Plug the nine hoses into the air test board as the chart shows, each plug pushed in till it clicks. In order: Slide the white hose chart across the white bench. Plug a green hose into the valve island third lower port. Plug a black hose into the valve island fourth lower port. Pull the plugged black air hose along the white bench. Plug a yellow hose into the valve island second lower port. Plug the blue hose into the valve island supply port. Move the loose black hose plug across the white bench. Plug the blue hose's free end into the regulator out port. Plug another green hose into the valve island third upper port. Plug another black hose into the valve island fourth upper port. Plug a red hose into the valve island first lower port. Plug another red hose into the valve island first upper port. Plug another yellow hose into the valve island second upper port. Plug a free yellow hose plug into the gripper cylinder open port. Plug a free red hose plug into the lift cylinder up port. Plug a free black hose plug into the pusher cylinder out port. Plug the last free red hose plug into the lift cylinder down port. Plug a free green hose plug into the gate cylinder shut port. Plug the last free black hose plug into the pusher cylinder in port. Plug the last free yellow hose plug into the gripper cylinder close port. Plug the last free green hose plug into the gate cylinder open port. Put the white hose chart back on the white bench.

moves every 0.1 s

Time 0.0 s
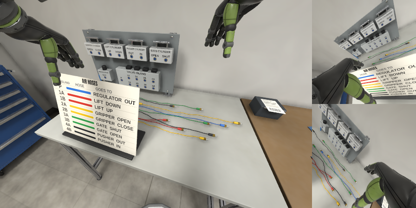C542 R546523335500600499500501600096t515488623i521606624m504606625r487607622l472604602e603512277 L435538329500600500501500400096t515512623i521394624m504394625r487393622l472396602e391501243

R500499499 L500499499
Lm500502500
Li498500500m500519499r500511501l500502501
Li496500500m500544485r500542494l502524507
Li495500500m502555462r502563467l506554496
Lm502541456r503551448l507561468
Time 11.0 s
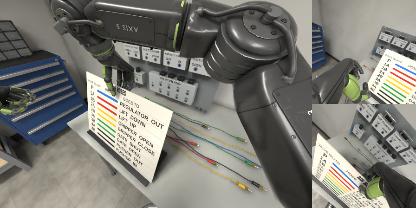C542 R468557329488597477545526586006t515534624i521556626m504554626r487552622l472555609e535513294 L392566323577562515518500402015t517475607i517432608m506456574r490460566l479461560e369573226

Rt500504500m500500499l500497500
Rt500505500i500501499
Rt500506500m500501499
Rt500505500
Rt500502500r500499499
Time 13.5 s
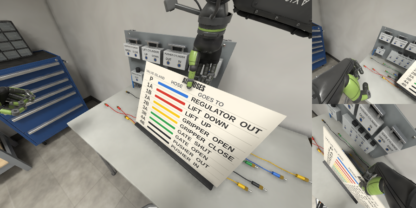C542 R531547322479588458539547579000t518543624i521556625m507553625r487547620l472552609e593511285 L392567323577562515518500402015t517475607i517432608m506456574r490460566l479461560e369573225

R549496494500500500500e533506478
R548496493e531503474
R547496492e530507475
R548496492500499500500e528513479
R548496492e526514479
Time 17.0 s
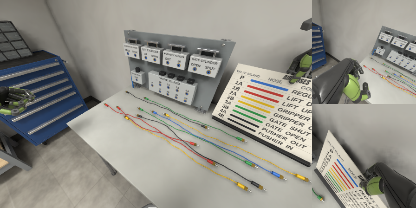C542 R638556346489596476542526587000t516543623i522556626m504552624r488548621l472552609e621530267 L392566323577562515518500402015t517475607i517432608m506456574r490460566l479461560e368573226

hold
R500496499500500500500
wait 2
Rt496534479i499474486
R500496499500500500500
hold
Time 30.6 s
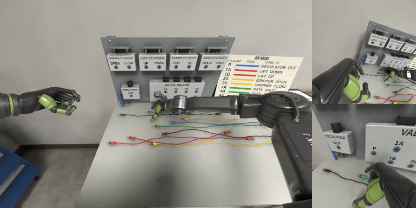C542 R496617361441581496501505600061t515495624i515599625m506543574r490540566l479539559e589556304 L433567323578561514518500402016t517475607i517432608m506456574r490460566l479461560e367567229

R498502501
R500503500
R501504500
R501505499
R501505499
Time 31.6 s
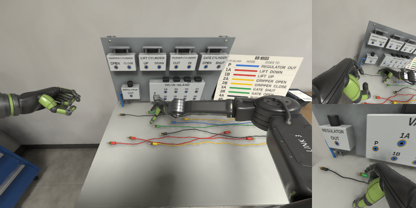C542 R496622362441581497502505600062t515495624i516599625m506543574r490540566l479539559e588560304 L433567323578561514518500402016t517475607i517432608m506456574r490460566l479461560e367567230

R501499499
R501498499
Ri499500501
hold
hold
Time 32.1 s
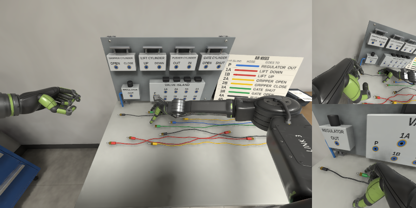C542 R496622362441581497502505600062t515495624i515600626m506543574r490540566l479539559e588559304 L433567323578561514518500402016t517475607i517432608m506456574r490460566l479461560e367567229

Ri499499500
R501498499i499499500
R501497498
R501497495
R501498491
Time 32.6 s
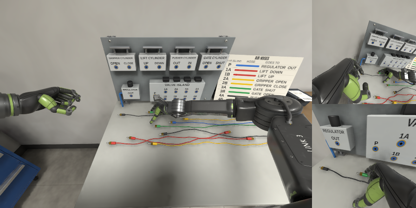C542 R496621361441581497502505600061t515495624i514599626m506543574r490540566l479539559e588559304 L433567323578561514518500402016t517475607i517432608m506456574r490460566l479461560e367567229

R501499488i501500500
R500499487
R500499489
R501499492
R501499495
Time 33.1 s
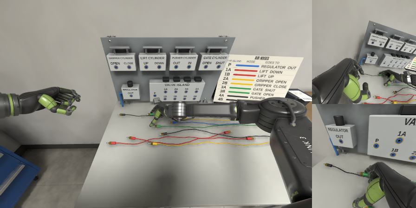C542 R496621356441581497502505600062t515495624i515599626m506543574r490540566l479539559e591560303 L433567323578561514518500402016t517475607i517432608m506456574r490460566l479461560e367567229

hold
hold
hold
hold
R501496499t500510499i500490498
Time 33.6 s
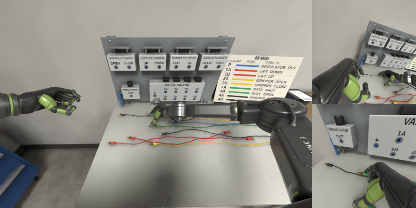C542 R496621355441581497502505600062t515495624i515599626m506543574r490540566l479539559e591560303 L433567323578561514518500402016t517475607i517432608m506456574r490460566l479461560e367567229

R500492500501500499500t500514493i500489495
R500489501t500513490i500490492
R500489502502500498500t501512484i501488483
R500492504502499498500t501512488i501489487
R500497505501499498500t501513492i501490491
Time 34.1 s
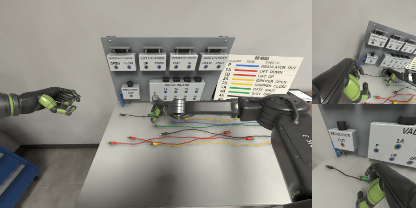C542 R495617357444583498502503600030t517515609i516578610m506543574r490540566l479539559e590557303 L433567323578561514518500402016t517475607i517432608m506456574r490460566l479461560e367567230

R501500505501500498500t501510497i501490498
R500501505502500498500t500504499i500495499
R500501504502500498500i501495500
R500501504502500498500i500498500
hold
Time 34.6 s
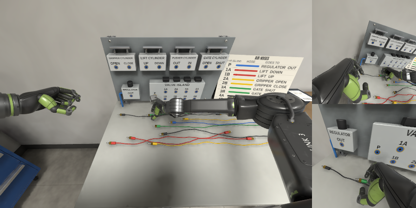C542 R495618360447585500501500600017t517524606i517569608m506543574r490540566l479539559e588557304 L433567323578561514518500402016t517475607i517432608m506456574r490460566l479461560e367567229

Ri500498500
Rt500506498i501493497m500500498r500500498l500500499
Rt500502499i500498499m501500500r500500499l501500500
Rt501501501i500502501m500500501r500500501l500500501
Rr500500501
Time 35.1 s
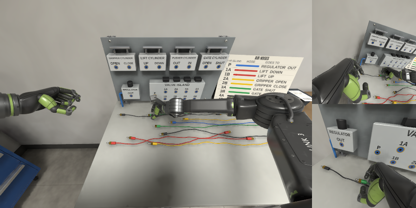C542 R495618360447585501501500600013t517526605i518566607m507543573r490540565l479539559e587557304 L433567323578561514518500402016t517475607i517432608m506456574r490460566l479461560e367567229

hold
hold
hold
R501500500
R501501502500499500500
R500502503500498500500
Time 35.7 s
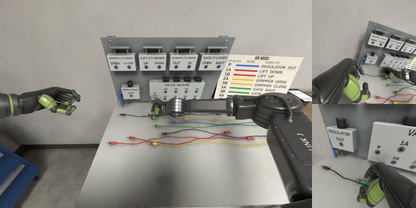C542 R495619361447585500500500600015t518526607i517568608m506543574r490540566l478539560e587557305 L433567323578561514518500402016t517475607i517432608m506456574r490460566l479461560e367567229

R500502503500497500500
R500502503
R500502502500498500500
R501502502500498500500
R501502503500498500500
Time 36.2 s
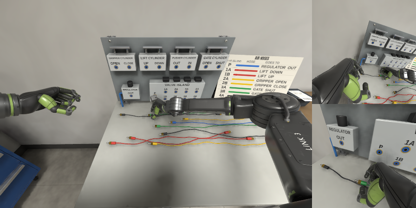C542 R495621363447585498496500600015t518526607i517568608m506543574r490540566l478539560e586557305 L433567323578561514518500402016t517475607i517432608m506456574r490460566l479461560e367567229

R500502503500498500500
R501502503501498499500
R501502502501498500500
R501503501500499500500
R501504499
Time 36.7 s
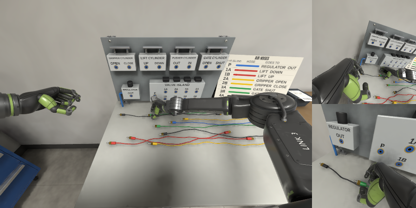C542 R495623364448585496493500600015t518526607i517568608m506543574r490540566l478539560e585558305 L433567323578561514518500402016t517475607i517432608m506456574r490460566l479461560e367567229

R500504499
R500505499
R501504499
R501504499
R501504499
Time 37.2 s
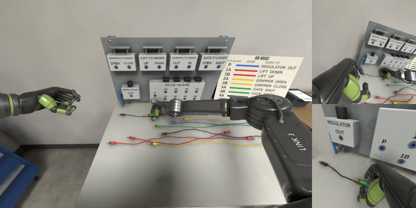C542 R495626364448585496493500600015t518526607i517568608m506543574r490540566l478539560e584560306 L433567323578561514518500402016t517475607i517432608m506456574r490460566l479461560e367567229

R501504499
R502504499t499500500
R501499499t499500500
hold
hold
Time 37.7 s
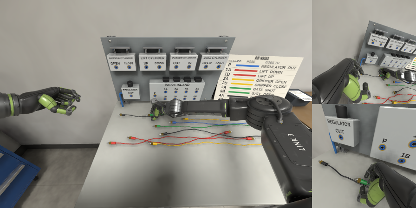C542 R494626364448585496493500600015t517526606i517568608m506543574r490540566l478539560e584560306 L433567323578561514518500402016t517475607i517432608m506456574r490460566l479461560e367567229

hold
Rt499500500
hold
Rt500505500i500495500
R502500500t500505499i500494498m500500499r500500499l501500499
R502501501500499501500t501514495i502487494m500500497r500500497l501500497
Rt502520490i504482489m500500497
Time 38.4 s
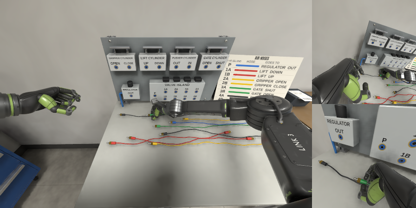C542 R495626365448585496492500600001t518535604i519559605m506543572r490540564l479539558e584560306 L433567323578561514518500402016t517475607i517432608m506456574r490460566l479461560e367567230

Rt502519490i503483490m500500497r500500497l501500497
Rt502514494i502488495m500500497r500500497l501500497
Rt501510496i501491497m500500497r500500497
Rt501506498i500493498m500500497r500500497l500500498
Rt500502500i500496500m500500497r500500497l500500498
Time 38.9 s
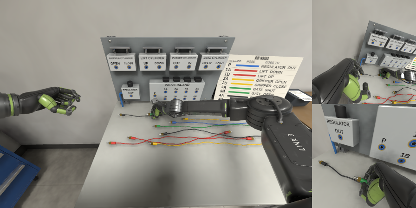C542 R495626365448585496492500600000t518537605i518559606m506543568r490540560l479539554e584560306 L433567323578561514518500402016t517475607i517432608m506456574r490460566l479461560e367567230

Rm500500497l500500498
Rt501509496i502490496m500500497r500501498l500501498
Rt502517490i504482489m500501498
Rt503521487i505480487
Rm500501499r499501499l500501499
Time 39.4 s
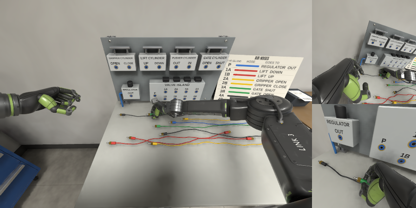C542 R495626365447585496492500600000t518537605i518558607m506544564r491540558l479540552e584560306 L433567323578561514518500402016t517475607i517432608m506456574r490460566l479461560e367567230

Ri504480487
Rm500501499r499501499l500501499
Rr500502499
Rt503521486i504479486
hold
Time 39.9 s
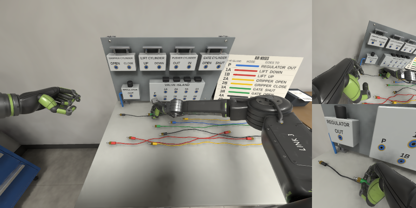C542 R495626365447585496492500600000t518537605i519558607m506545563r490543556l478542551e584560306 L433567323578561514518500402016t517475607i517432608m506456574r490460566l479461560e367567230

hold
R500499497
R500497495
R500491492501502500500
R500483488500506500500
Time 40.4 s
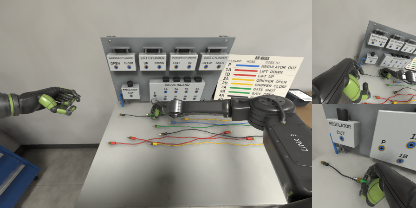C542 R495624362448585497495500600000t518537606i519558608m506545563r490543556l478542551e586560305 L433567323578561514518500402016t517475607i517432608m506456574r490460566l479461560e367567229

R502473482499512500500
R506466478499517500500
R515465479499523501500
R527469483498527501500
R541475490497529502500e515487492
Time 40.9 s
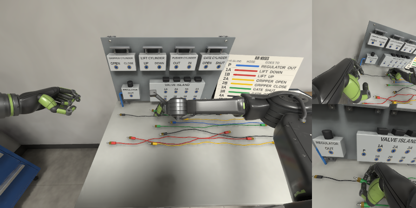C542 R503607353450585516534503594000t518537606i519558608m506545563r490543556l478542551e591555303 L433567323578561514518500402016t517475607i517432608m506456574r490460566l479461560e367567230

R551482497497529502500e519486489
R557485500498529502500e521490487
R558487501498529501500
R557487502497529502500
R554490504498529502500
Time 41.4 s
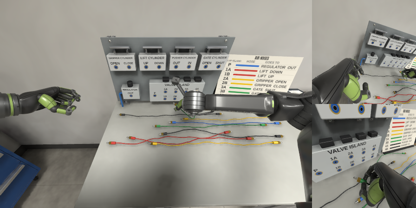C542 R533600355461584537578508562000t518537606i519558608m506545563r490543556l478542551e602550296 L433567323578561514518500402016t517475607i517432608m506456574r490460566l479461560e367567230

R544495507498529502500
R532502511498529502500
R517510516499528502500
R506516519499527502500
R501516517499525502500
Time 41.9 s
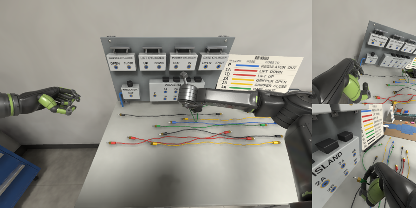C542 R546604363481584551598513515000t518537606i519558608m506545563r490543556l478542551e597553299 L433567323578561514518500402016t517475607i517432608m506456574r490460566l479461560e367567230

R500513514500520502500
R500507507501511501500
R501502501501504500500
hold
R501499499
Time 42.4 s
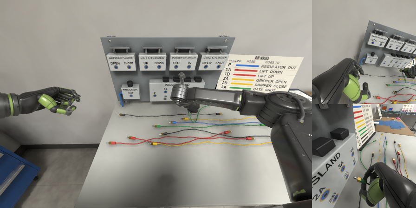C542 R546607366488584554599514500000t518537606i519558608m506545563r490543556l478542551e590555303 L433567323578561514518500402016t517475607i517432608m506456574r490460566l479461560e367567230

R501499500
R501501503
R501503506
R501505507
R500505507
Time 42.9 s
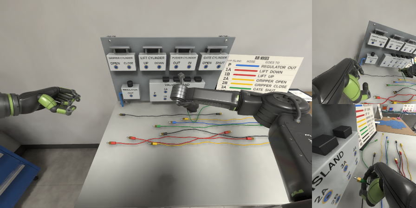C542 R546609369488584554599514500000t518537606i519558608m506545563r490543556l478542551e589556304 L433567323578561514518500402016t517475607i517432608m506456574r490460566l479461560e367567229

R500503507
R501500506
R502499506
R501498506
R501498504
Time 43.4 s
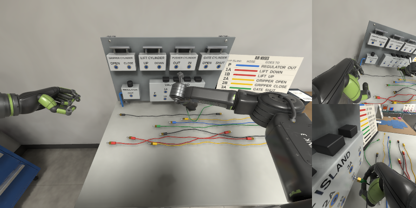C542 R546610373488584553599514500000t517537606i519558608m506545563r490543556l478542551e587557305 L433567323578561514518500402016t517475607i517432608m506456574r490460566l479461560e367567230

R501498503
R501496503
R501493503
hold
R501496503
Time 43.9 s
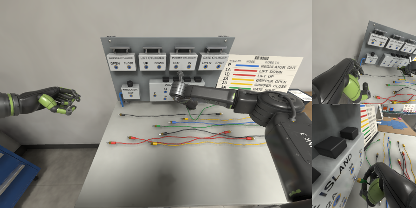C541 R546609374488584553599514500000t516537606i519558608m506545563r490543556l478542551e586556305 L433567323578561514518500402016t517475607i517432608m506456574r490460566l479461560e367567230

R500496503
hold
hold
hold
hold
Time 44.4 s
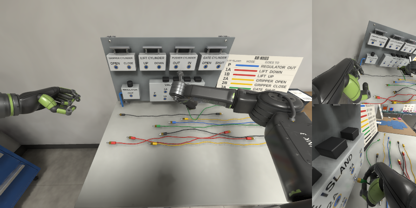C541 R546608374488584553599514500000t516537605i519558608m506545563r490543556l478542551e586556305 L433567323578561514518500402016t517475607i517432608m506456574r490460566l479461560e367567230

hold
Rt505522486i505479485
R500497503
R499497506
R499497509
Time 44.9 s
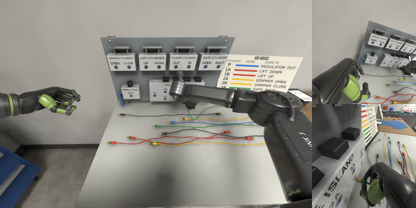C541 R545608375489584553599514500000t516538605i518558608m506545563r490543556l478542551e585556306 L433567324578561514518500402016t517475607i517432608m506456574r490460566l479461560e367567230

R498497509
R498497512
R497497514
R497497514
hold
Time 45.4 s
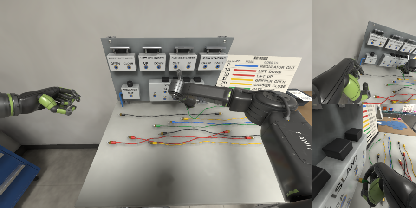C541 R545608378489584553599514499000t514539604i518559608m506545563r490543556l478542551e583556307 L433567324578561514518500402016t517475607i517432608m506456574r490460566l479461560e367567231

R497498511
hold
hold
hold
R499499504
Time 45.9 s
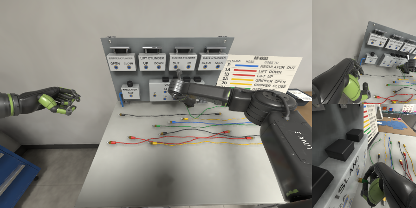C541 R545608378489584553599514499000t514539605i518559608m506545563r490543556l478542551e583556307 L433567324578561514518500402016t517475607i517432608m506456574r490460566l479461560e367567231

R500499501
R501499499
R501499497
R501499497
hold
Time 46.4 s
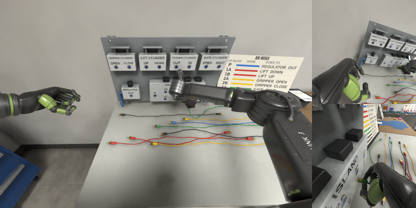C542 R545608376488584554599514500000t516538605i518559608m506545563r490543556l478542551e585556305 L433567323578561514518500402016t517475607i517432608m506456574r490460566l479461560e367567229

R501499498
hold
hold
hold
hold
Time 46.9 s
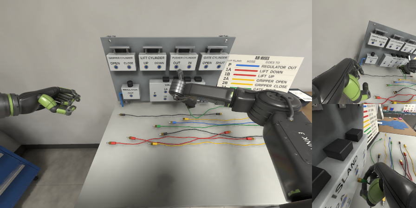C542 R545608376488584554599514500000t516538605i518558608m506545563r490543556l478542551e585556305 L433567323578561514518500402016t517475607i517432608m506456574r490460566l479461560e367567229

hold
hold
Rt504521485
R501499498500500500500
hold
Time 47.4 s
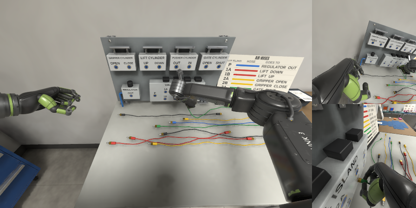C542 R545608376488584553599514500000t516538605i518558608m506545563r490543556l478542551e585556305 L433567323578561514518500402016t517475607i517432608m506456574r490460566l479461560e367567229

hold
hold
hold
hold
hold
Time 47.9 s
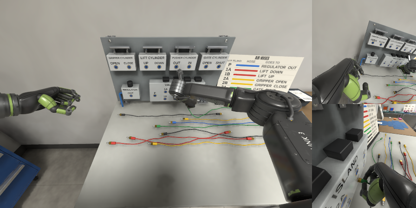C542 R545608376488584553599514500000t516538605i518558608m506545563r490543556l478542551e585556305 L433567323578561514518500402016t517475607i517432608m506456574r490460566l479461560e367567229

hold
hold
hold
hold
hold
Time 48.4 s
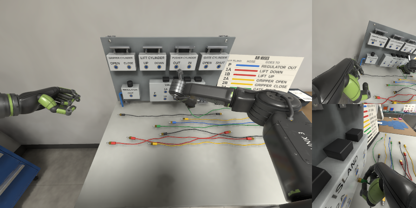C542 R545608376488584553599514500000t516538605i518558608m506545563r490543556l478542551e585556305 L433567323578561514518500402016t517475607i517432608m506456574r490460566l479461560e367567229

hold
hold
hold
hold
hold
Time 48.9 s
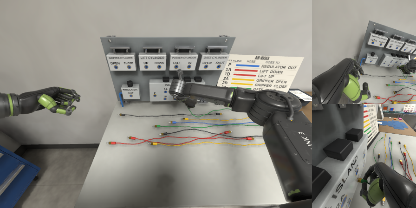C542 R545608376488584553599514500000t516538605i518559608m506545563r490543556l478542551e585556305 L433567323578561514518500402016t517475607i517432608m506456574r490460566l479461560e367567229

hold
hold
hold
hold
hold
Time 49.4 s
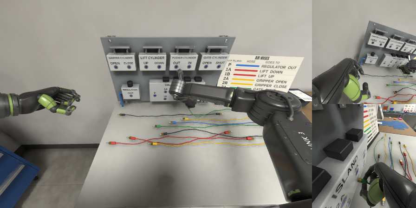C542 R545608376488584553599514500000t516538605i518559608m506545563r490543556l478542551e585556305 L433567323578561514518500402016t517475607i517432608m506456574r490460566l479461560e367567229

hold
hold
hold
hold
hold
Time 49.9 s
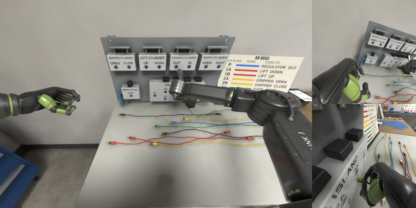C542 R545608376488584553599514500000t516538605i518559608m506545563r490543556l478542551e585556305 L433567323578561514518500402016t517475607i517432608m506456574r490460566l479461560e367567229

hold
Rt503521485
hold
Rt502513492i503487492
Rt500501499i500498499
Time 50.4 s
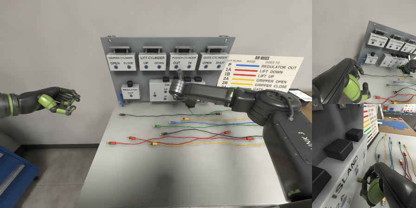C542 R545608376488584553599514500000t515538605i518559608m506545563r490543556l478542551e585556305 L433567323578561514518500402016t517475607i517432608m506456574r490460566l479461560e367567229

Rt500498500i500502500
Rt500496502i499504500
Rt500491500i499508499m500499502r500499502l500499501
Rt501488501i499509499m500499505r500500504l500499504
Rt501492500i499506499m500500506r500499504l500499503
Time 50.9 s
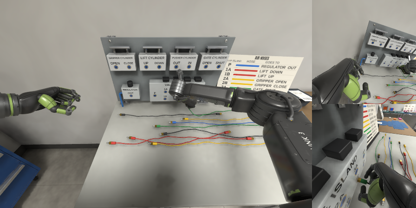C542 R545608376488584553599514500014t516527606i517568608m506544566r490542559l478541553e585556305 L433567323578561514518500402016t517475607i517432608m506456574r490460566l479461560e367567229

Ri500502500m500500506r500498507l501499505
R502498499t501500500i500499500m500500506l500500503 L498499499
R502495498m500499505r500499505l500500503 L492499499
R502489493500498500500l500500502 L482498498
R502483486500496500500 L470498498
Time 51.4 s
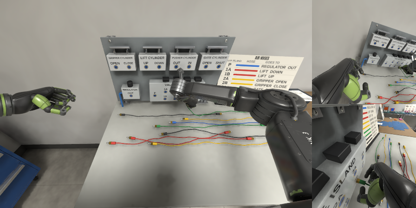C542 R546605374487584553599514502015t517526606i517568608m506544574r490540566l478540558e586555305 L427567323578561514518500402016t517475607i517432608m506456574r490460566l479461560e368570228

R501479478500492500500 L460498498
R495478470500488499500l500499501 L454499498
R484483469500484498500 L452498498
R469491475500482498500 L452498498500500501500e501503498
R456498482500482499500l501500501 L456499498e500499499
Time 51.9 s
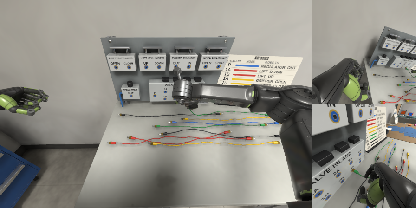C541 R535597361476584548595511529015t517526606i517568608m506543574r490540566l478539559e593550302 L401567323578561514518500402016t517475607i517432608m506456574r490460566l479461560e369576227

R447503488500481499500 L464499497e499497500
R444506490500481499500 L475498497
R443506490501481499500 L490497498
R444506490501481499500 L499497498
R444507491501481499500
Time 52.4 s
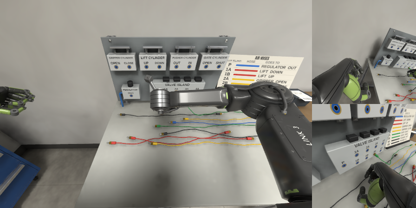C542 R504600355462585538579508560015t517526606i517568608m506543574r490540566l479539560e577550308 L392566322578562514518500402016t517475607i517432608m506456574r490460566l479461560e369575227

R443506491501481499500 L502499499
R443506490501482499500
R443506490502482499500
R443506491502481499500
R445506492501481499500
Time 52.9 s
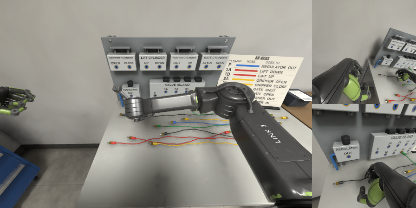C542 R471605350454585524553505584015t517526606i517568608m506543574r490540566l479539560e558552311 L392566322578562514518500402016t517475607i517432608m506456574r490460566l479461560e369575227

R450507495501481499500
R459509500502481500500e478516499
R471512509502481500500e489528499
R485515517502482500500e499529499
R496517524502482500500e506521499
